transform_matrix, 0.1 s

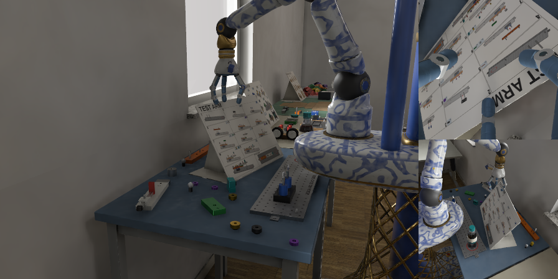R 483 41 281, 0 1 -100, 100 1 0, 76, tips 0 -46 147, 40 23 146, -40 23 147. Base. Camera 32 1258 445, 38 -89 -24, -92 -39 -2
matrix: -0.006 1.000 0.001 0.483 1.000 0.006 0.009 0.041 0.009 0.001 -1.000 0.281; gripper: 0.076; thumb: 0.000 -0.046 0.147; index: 0.040 0.023 0.146; middle: -0.040 0.023 0.147
base: 0.000 0.000 0.000

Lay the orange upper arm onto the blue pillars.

matrix: -0.006 1.000 0.007 0.535 1.000 0.006 0.005 0.006 0.005 0.007 -1.000 0.301; index: 0.040 0.023 0.147
